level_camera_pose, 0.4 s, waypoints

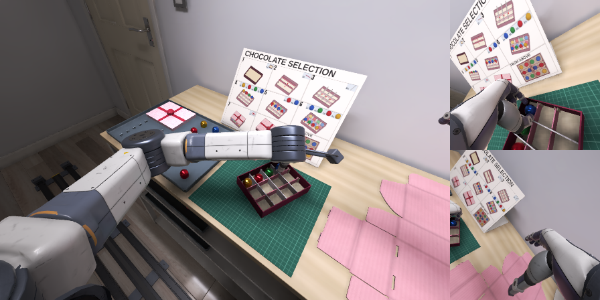R 420 210 245, 0 100 0, 27 0 96, 96, tips 15 -12 123, 21 106 124, 4 106 125, -13 107 122, -28 104 102. L 177 443 392, 3 100 9, -29 9 -95, 14, tips 15 -27 123, 15 -67 125, 7 -45 62, -10 -43 56, -22 -42 51. Base. Head 15 44. Camera 482, 0 70 72, 100 0 0
R605553311500600500527500596096t500500500i500500500m500500500r500500500l500500500 L544611348503600509471509405014t500500500i500500500m500500500r500500500l500500500 B500500500 E500500

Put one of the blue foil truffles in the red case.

L542604348503600508468508406017t500503500m500500501r500501501l500500501
